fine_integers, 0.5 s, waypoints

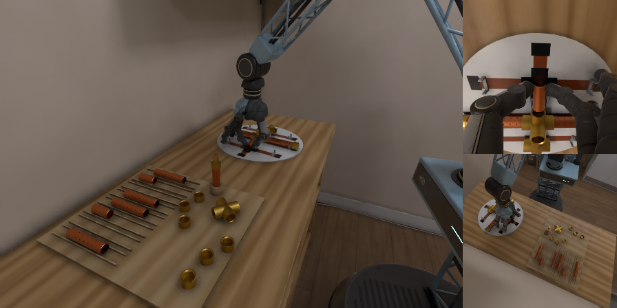R 678 -211 31, 2 -7 -100, 96 -27 4, 18, tips 0 -22 176, 30 95 176, 0 19 178, -30 96 175. Base. Camera 498 631 437, 25 -85 -47, -96 -29 1
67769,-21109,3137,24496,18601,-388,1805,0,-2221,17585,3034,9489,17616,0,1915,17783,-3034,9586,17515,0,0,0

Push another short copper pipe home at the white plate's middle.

67781,-21107,3114,24489,18605,-388,2735,0,-2723,17554,3034,9450,17634,0,2422,17760,-3034,9729,17498,6,0,-3
